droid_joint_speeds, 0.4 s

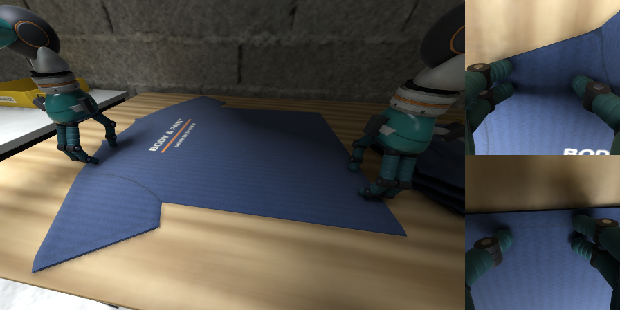R joints 69 62 -76 101 80 -73 -121, 442 -243 19, 0 0 -100, -100 7 0, 54, tips 0 -36 145, 12 35 146, -12 35 146. L joints 64 68 -71 83 -94 73 25, 488 374 19, -1 0 -100, 100 -8 -1, 54, tips 0 36 146, 12 -35 147, -12 -35 147. Torso joints 485. Base. Head 5 38. Camera 194 7 254, 79 7 -61, 9 -100 0

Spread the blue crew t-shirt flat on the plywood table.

[-0.01, -0.01, 0.00, -0.02, 0.00, 0.00, -0.01, 0.58, 0.000, 0.005, 0.000, 0.000, -0.006, 0.000, 0.000, -0.006, 0.000, -0.01, -0.01, 0.00, -0.01, -0.01, -0.01, 0.00, 0.58, 0.000, -0.004, -0.001, 0.000, 0.006, 0.001, 0.000, 0.004, 0.001, 0.000, 0.000, 0.000, 0.000, 0.00, 0.00]
